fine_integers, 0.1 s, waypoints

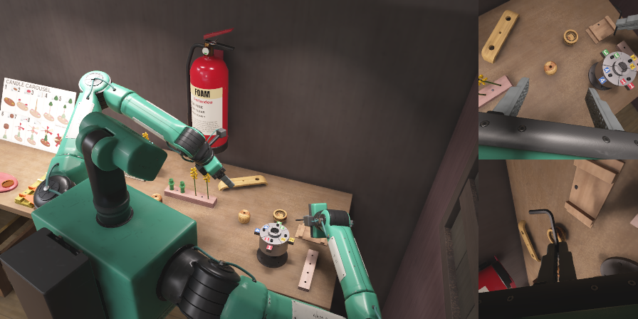R 653 -231 114, 47 58 -66, -51 -43 -74, 4. L 521 32 269, 51 -25 -82, -48 -87 -3, 80. Base. Camera -334 -578 1085, 68 44 -58, 56 -83 3
65273,-23145,11440,-21239,9088,-2849,394,52105,3229,26861,27951,-7343,8789,8028,0,0,0

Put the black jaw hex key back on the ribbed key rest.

67158,-23610,8464,-21493,12759,-3309,0,52129,3254,26878,27943,-7340,8784,8028,-2,0,2
